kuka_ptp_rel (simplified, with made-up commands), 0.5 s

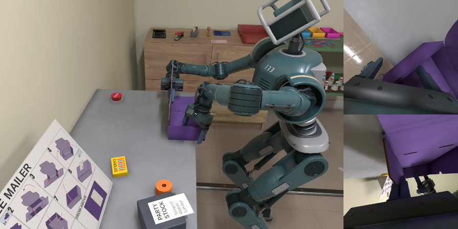R joints 48 33 -41 85 -73 72 -63, 514 -63 65, -2 90 -44, -100 -4 -4, 3. L joints 117 40 -123 125 82 -66 -54, 411 158 36, 26 4 -96, 65 -74 15, 93. Torso joints 277. Base. Camera 435 1119 739, 5 -84 -54, -100 -7 1

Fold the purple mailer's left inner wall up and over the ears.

R: PTP_REL {A1 -0.07, A2 -0.05, A3 -0.03, A4 -0.10, A5 -0.04, A6 -0.03, A7 -0.12}
R: GRIP(0.4)
L: PTP_REL {A1 1.13, A2 -0.99, A3 -3.36, A4 4.22, A5 -17.30, A6 -1.17, A7 -19.45}
L: GRIP(86.0)
SET_torso({t1 1.0})
